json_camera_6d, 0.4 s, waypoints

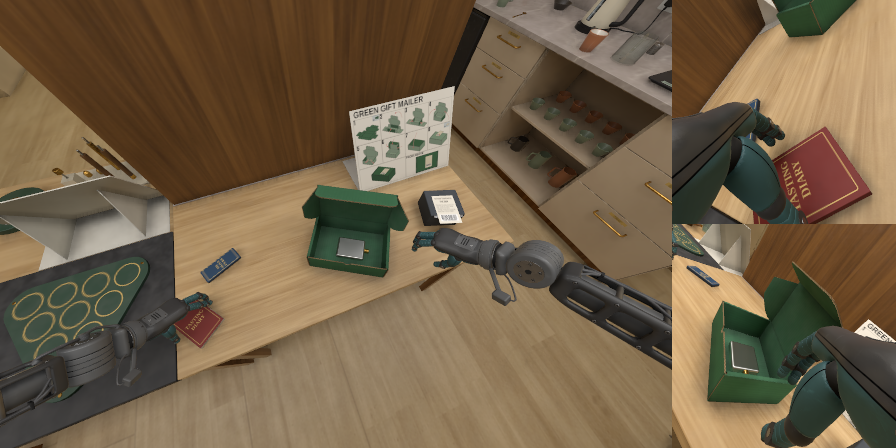R 246 83 602, -20 35 92, -75 -66 9, 55, tips 15 12 125, 24 82 125, 7 82 126, -10 40 66. L -412 275 642, 1 48 88, -48 77 -41, 96, tips 15 12 123, 23 -106 124, 6 -107 125, -10 -41 66. Base. Head 0 60. Camera 1505, 0 -50 -87
{"right": {"position": [0.246, 0.083, 0.602], "rotation": [-0.637, 0.664, -0.390, -0.745, -0.660, 0.093], "gripper": 0.055, "thumb": [0.015, 0.012, 0.125], "index": [0.024, 0.082, 0.125], "middle": [0.007, 0.082, 0.126], "ring": [-0.010, 0.040, 0.066]}, "left": {"position": [-0.412, 0.275, 0.642], "rotation": [0.877, 0.418, -0.236, -0.481, 0.774, -0.413], "gripper": 0.096, "thumb": [0.015, 0.012, 0.123], "index": [0.023, -0.106, 0.124], "middle": [0.006, -0.107, 0.125], "ring": [-0.010, -0.041, 0.066]}, "base": [0.000, 0.000, 0.000], "head": [0.000, 1.047]}

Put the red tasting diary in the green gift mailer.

{"right": {"position": [0.246, 0.083, 0.602], "rotation": [-0.637, 0.664, -0.390, -0.745, -0.660, 0.093], "gripper": 0.054, "thumb": [0.015, 0.012, 0.125], "index": [0.024, 0.082, 0.125], "middle": [0.007, 0.082, 0.126], "ring": [-0.010, 0.040, 0.066]}, "left": {"position": [-0.412, 0.282, 0.655], "rotation": [0.877, 0.419, -0.233, -0.480, 0.774, -0.414], "gripper": 0.096, "thumb": [0.015, 0.013, 0.123], "index": [0.024, -0.106, 0.124], "middle": [0.006, -0.107, 0.125], "ring": [-0.010, -0.041, 0.065]}, "base": [0.000, 0.000, 0.000], "head": [-0.002, 1.047]}
